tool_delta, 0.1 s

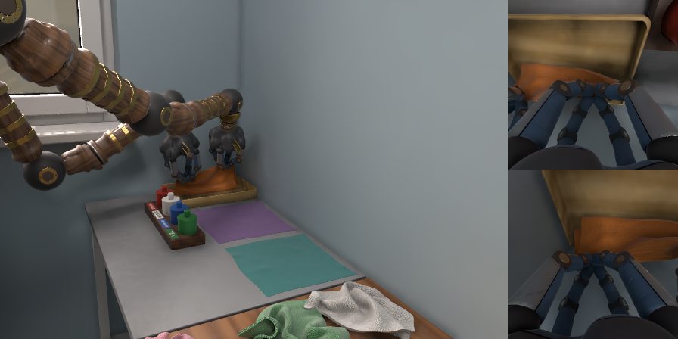R -92 459 1547, -8 88 46, -94 -22 25, 6, tips 0 -13 179, 11 -2 178, -1 13 178, -12 2 178. L -225 483 1450, 9 95 30, -29 31 -91, 8, tips 0 15 177, 13 1 177, -1 -13 177, -13 0 177. Base. Camera 1341, 1 30 96, 100 -3 0

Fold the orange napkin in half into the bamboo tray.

R500499500500500500494t500504497i495502498m501493497r506498497 L500500500500500500492t500500500i497499498m501502499r502500499 B500500500
